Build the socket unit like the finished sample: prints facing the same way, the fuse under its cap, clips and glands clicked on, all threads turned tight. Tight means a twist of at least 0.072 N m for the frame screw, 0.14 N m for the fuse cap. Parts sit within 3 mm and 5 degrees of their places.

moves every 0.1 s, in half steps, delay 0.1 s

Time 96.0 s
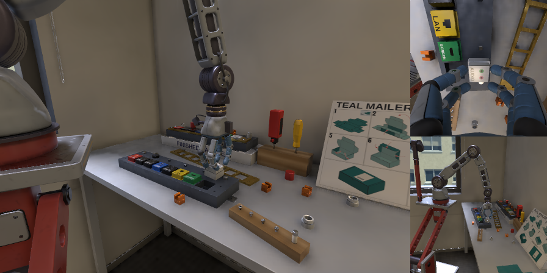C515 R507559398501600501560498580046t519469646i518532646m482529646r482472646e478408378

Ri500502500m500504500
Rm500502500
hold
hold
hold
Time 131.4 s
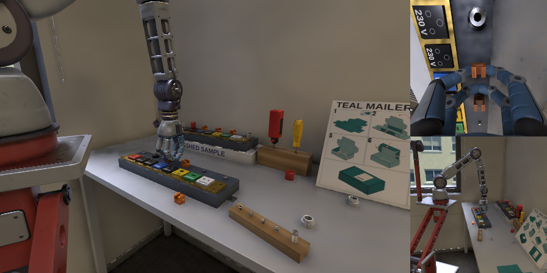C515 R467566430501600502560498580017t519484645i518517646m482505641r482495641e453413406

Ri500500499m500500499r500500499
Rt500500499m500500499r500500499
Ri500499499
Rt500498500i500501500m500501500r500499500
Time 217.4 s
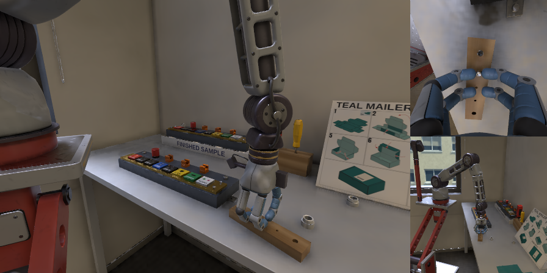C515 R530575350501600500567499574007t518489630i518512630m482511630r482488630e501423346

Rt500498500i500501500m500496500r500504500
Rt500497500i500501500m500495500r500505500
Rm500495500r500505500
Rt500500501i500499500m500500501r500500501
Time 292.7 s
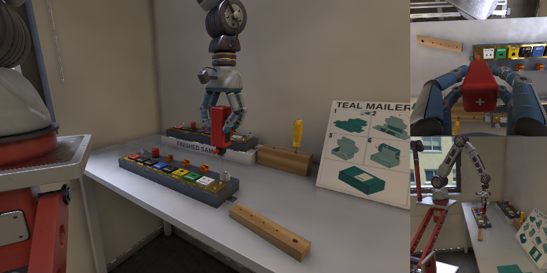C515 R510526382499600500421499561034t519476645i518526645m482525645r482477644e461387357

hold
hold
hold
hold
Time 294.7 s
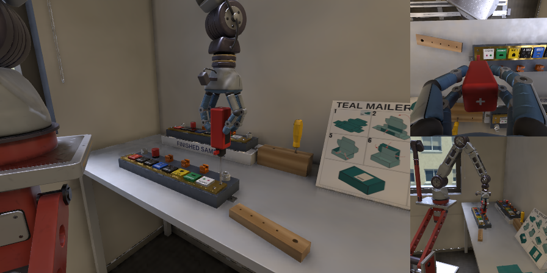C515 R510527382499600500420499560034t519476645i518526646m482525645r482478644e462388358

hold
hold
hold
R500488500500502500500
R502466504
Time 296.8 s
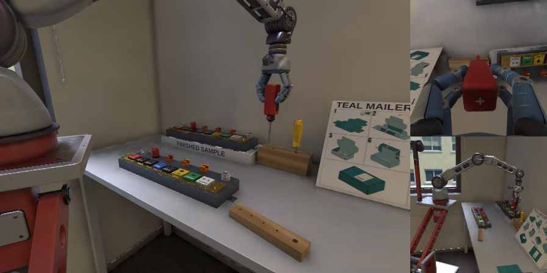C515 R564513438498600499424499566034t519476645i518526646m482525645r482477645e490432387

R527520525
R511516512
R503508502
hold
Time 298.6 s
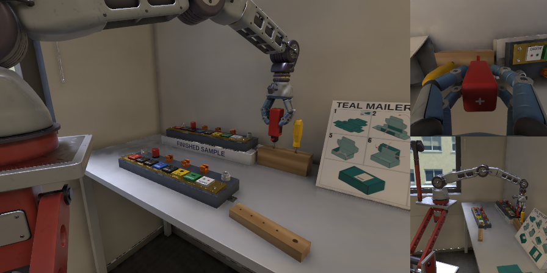C515 R568535443498600501425498566034t519476644i518526645m482524645r482477644e495448391

hold
hold
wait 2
R500496500
hold
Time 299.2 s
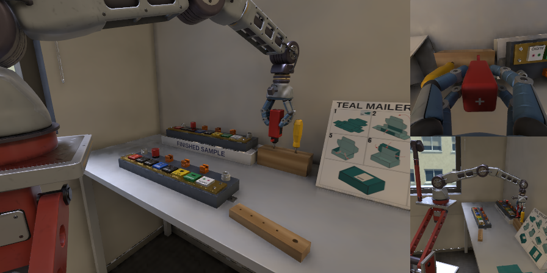C515 R568536443499600501425498566034t519476644i518526645m482524645r482477644e495448391

R500496500
hold
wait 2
R500500500t499523491i500465485m500466485r500533486
Rt500500501i500499500m500499500r500501500
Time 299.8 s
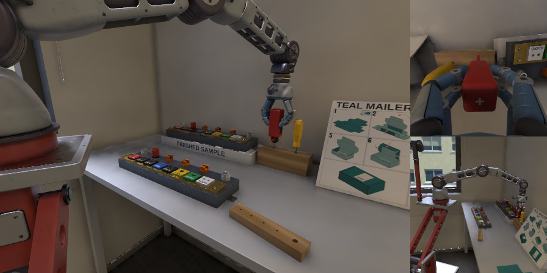C515 R569536443499600501425498566035t519475645i518526645m482524645r482477645e495448391

Rt500499500i500500501m500500501r500501500
Rm500500499r500501500
Rt500500499i500499499m500499499r500502499
Ri500499499m500499499r500501499
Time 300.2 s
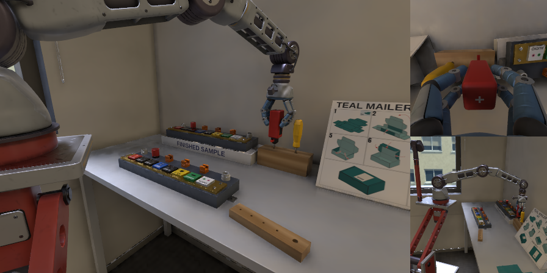C515 R569536443498600501425498566040t519473645i518529646m482527646r482474646e495448391

Rt500496500i500503499m500503500r500497499
Rt499491501i500507500m500509500r500491500
Ri500507500r500489501
Rt499496501m500506501r500493501
Ri500502501m500502501
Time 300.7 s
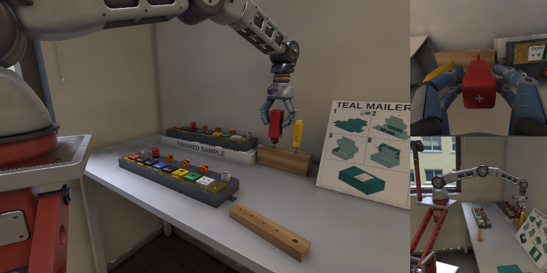C515 R569535443498600501425498566055t518464646i518535646m482535646r482464646e495448391

hold
R500492500
R500476500
R500452500
R500428500
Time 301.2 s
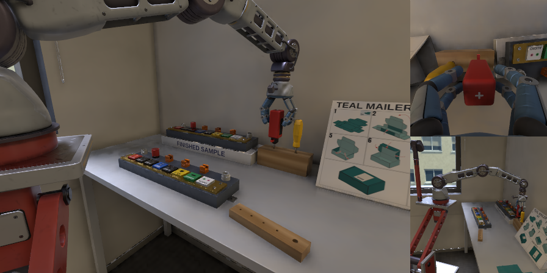C515 R569532443499600501425498566056t518465646i518536647m482536647r482464646e494445390

R490418493
R473420482
R454438467
R436462455
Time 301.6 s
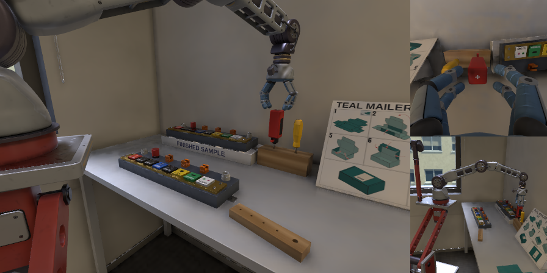C515 R565516441499600501425499566056t518465646i518536647m482536647r482464646e489429387

R429480451
R433486456
R450490467
R468492479
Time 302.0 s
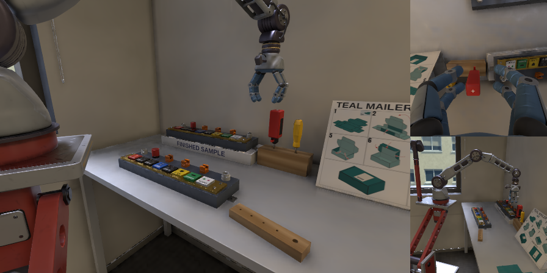C515 R551511431499600501425499566056t518465646i518536647m482536647r482464646e479411380

R484498487
hold
hold
hold
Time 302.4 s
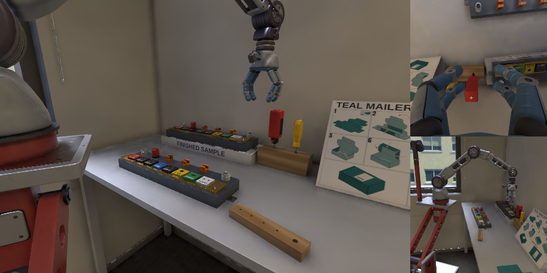C515 R548510428499600501425498566056t518465646i518536647m482536647r482464646e478409379

hold
hold
hold
hold
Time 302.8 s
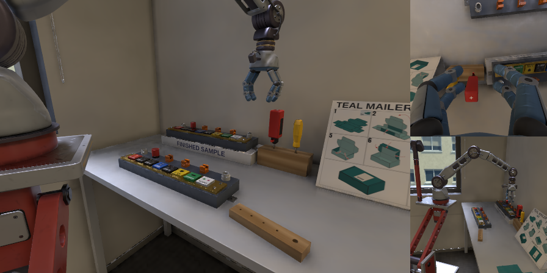C515 R548511428498600501425498566056t518465646i518536647m482536647r482464646e478409379

hold
hold
hold
hold
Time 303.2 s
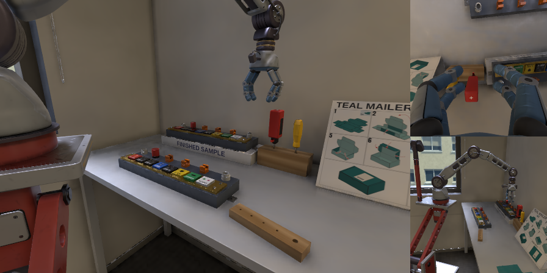C515 R548511428498600501425498566056t518465646i518536647m482536647r482464646e478409379

done
